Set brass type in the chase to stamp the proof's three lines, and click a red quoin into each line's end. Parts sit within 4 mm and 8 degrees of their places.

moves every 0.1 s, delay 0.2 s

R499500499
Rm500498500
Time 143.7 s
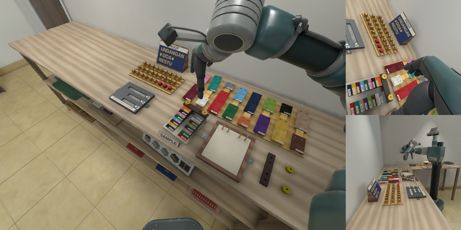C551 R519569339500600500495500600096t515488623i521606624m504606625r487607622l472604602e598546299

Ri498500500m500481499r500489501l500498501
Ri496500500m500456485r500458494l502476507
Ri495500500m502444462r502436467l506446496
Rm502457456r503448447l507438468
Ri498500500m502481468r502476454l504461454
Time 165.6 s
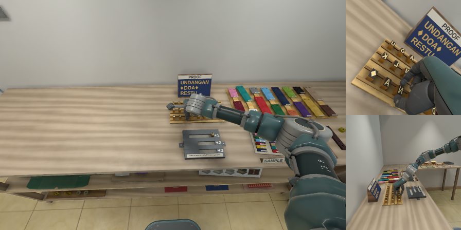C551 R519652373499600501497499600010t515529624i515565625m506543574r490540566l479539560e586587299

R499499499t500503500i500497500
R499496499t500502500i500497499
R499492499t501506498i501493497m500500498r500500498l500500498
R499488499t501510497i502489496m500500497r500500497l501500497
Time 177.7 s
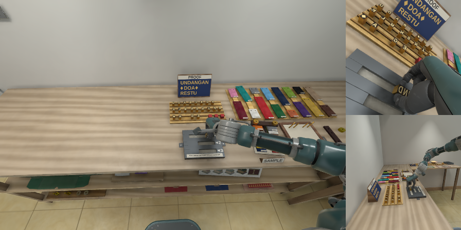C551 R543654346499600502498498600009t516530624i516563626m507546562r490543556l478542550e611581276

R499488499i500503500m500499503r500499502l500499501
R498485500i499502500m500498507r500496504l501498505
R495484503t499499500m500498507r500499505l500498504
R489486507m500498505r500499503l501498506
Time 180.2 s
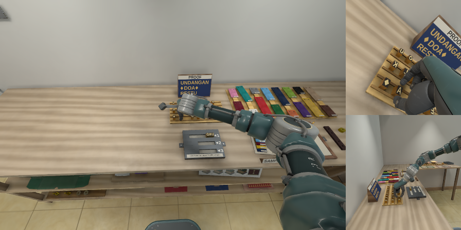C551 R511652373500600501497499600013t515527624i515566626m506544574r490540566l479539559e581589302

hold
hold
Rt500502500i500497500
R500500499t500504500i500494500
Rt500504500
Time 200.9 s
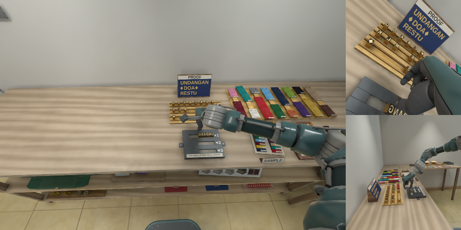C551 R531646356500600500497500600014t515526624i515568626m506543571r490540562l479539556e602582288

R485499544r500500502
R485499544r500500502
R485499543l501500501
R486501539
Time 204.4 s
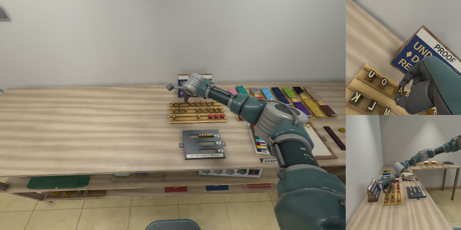C551 R519645394500600502497498600005t515532624i516560625m506544567r491540559l479540554e578582306

R510499450505500501500m500500497e535503475
R509500450505500501500m500501498r499501499l500501499
R509499451505500500500
R509499450504500500500
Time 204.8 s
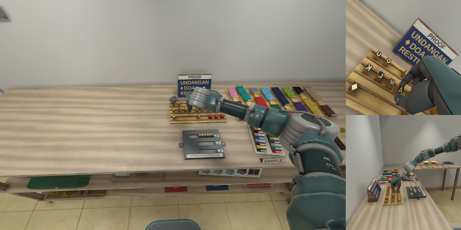C551 R523645375499600509497491600005t515532624i516560625m506544564r491541557l479540552e593584296

R509500451504500500500m500501499r500501499l500501499
R509501455504501500500e521500475
R507503460504501500500e517499479
R505504471503500500500
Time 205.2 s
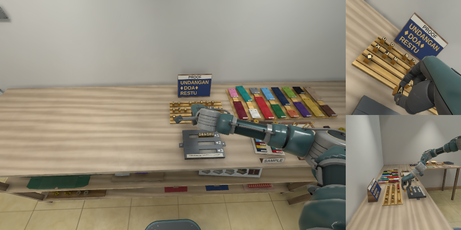C551 R527645355499599516497484599006t515532624i516560625m506545563r490542556l478541551e603585285

R503506482
R501504492
hold
hold
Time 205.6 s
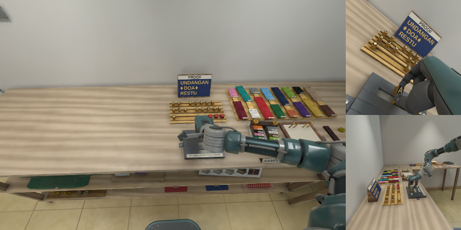C551 R529647345499598520498480598006t515532624i516560625m506545563r490542556l478541551e606585280

hold
R499503499501500500500
R499507499502499500500
R500508499
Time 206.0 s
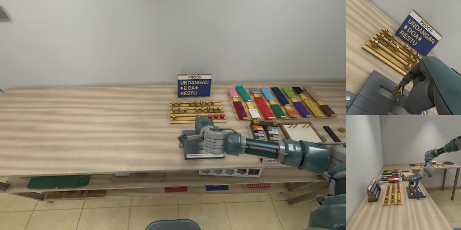C551 R529648344499598520497480598006t515532624i516560625m506545563r490542556l478541551e606586280

R500507499
R500505499
R500504498
R500502498
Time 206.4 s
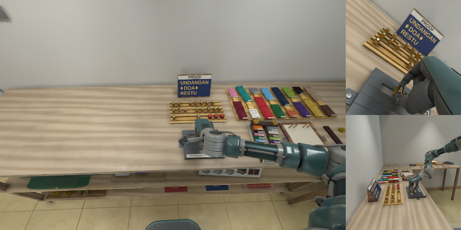C551 R530651344499598521497479598006t515532624i516560625m506545563r490542556l478541551e606587279

R500502498
R500502499496500500500
R500503501492500499500
R500503504488500499500
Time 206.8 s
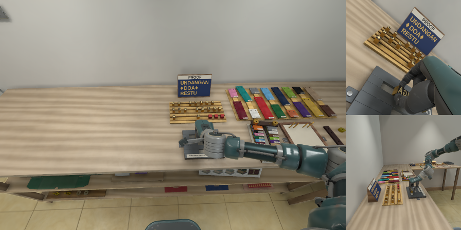C551 R530652344499598521497479598006t515532624i516560625m506545563r490542556l478541551e606588279

R500502505486500499500
R500500503491500500500
hold
hold
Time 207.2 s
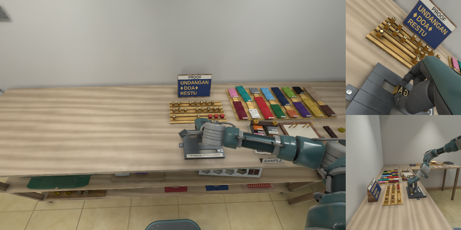C551 R530654345500600503497497600006t515532624i516560625m506545563r490542556l478541551e605585283

R499499499500500499500
hold
hold
R499500499t500507498i501492498r500501500
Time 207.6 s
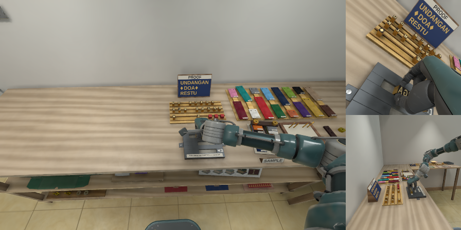C551 R530654345500600503497497600006t515532624i516560625m506545563r490542556l478541551e604585283

R499501499t500503499i500497499
Rt500499500i500501500r500499500
R500500499t500499500r500499500
R500497499t500498500i500502500
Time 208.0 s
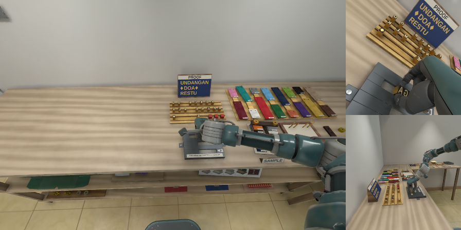C551 R530654345500600503497497600008t515531624i515562625m506545563r490542556l478541551e604585283

R499493499t500498500i500502500
R499488500t500497500i500503500
R499485500t500498500m500500502r500500502l500499501
R501485504i499502500m500498504r500500504l500499503e503490503
R503487511i499502500m500498508r500499503l500499503
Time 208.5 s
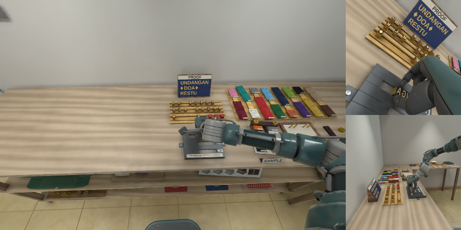C551 R530651345500600503497497600011t515529624i516564625m506545563r490542556l478541551e605584283

R507491524499501500500m500499504r500499506l501499506
R510495534m500500502l500500504
R511498540m500500502l500500503
R511500541r500500502l500500502
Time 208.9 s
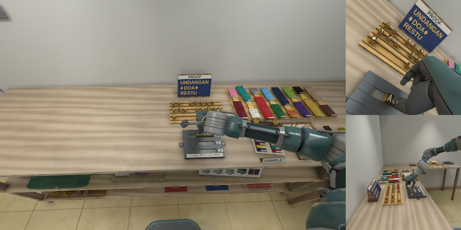C551 R533646353500600502498498600013t515527624i515567625m507543569r490540562l478540556e604580286

R512500542500501500500r500500502e489496514
R512500541m500500502e488495515
R512500538m500500502r500500502l501500501
R510500533500501500500m500500502
